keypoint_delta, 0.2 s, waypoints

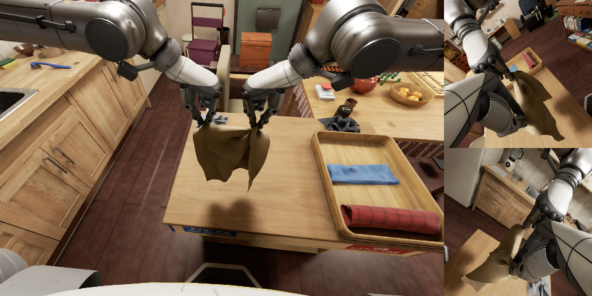R 84 301 324, 0 100 0, -99 0 15, 0, tips 17 42 135, 18 56 136, 7 48 68, -11 47 60. L -43 302 335, -1 100 0, -100 -1 1, 0, tips 17 -41 134, 18 -56 135, 7 -48 68, -11 -47 60. Base. Camera 638, 0 78 63, 100 0 0

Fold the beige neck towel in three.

R517509490501500499501500499t505539479i508462477m500500500r500500500 L516508489496499501505499501t505462480i508536478m500500500r500500500 B500500500
